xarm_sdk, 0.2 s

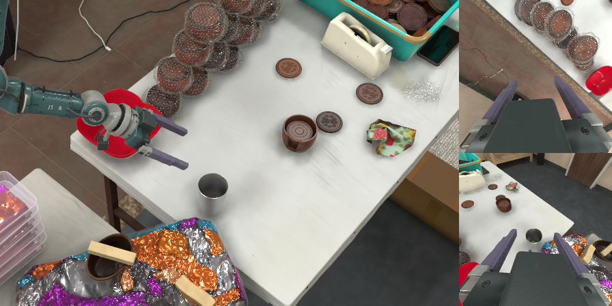R 350 -341 252, 79 -3 -61, -4 -100 0, 80. L 397 295 379, 0 0 -100, 0 -100 0, 80. Camera 271 -1323 1613, 11 57 -81, 99 -9 7
right.set_servo_cartesian([350.1, -341.4, 251.7, 179.9, -52.7, -2.2])
right.set_gripper_position(850)
left.set_servo_cartesian([397.1, 295.0, 378.9, 180.0, 0.0, 0.0])
left.set_gripper_position(850)

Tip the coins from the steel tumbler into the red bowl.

right.set_servo_cartesian([350.1, -341.5, 229.1, 179.9, -52.6, -2.1])
left.set_servo_cartesian([397.0, 294.9, 356.3, 180.0, 0.0, 0.0])
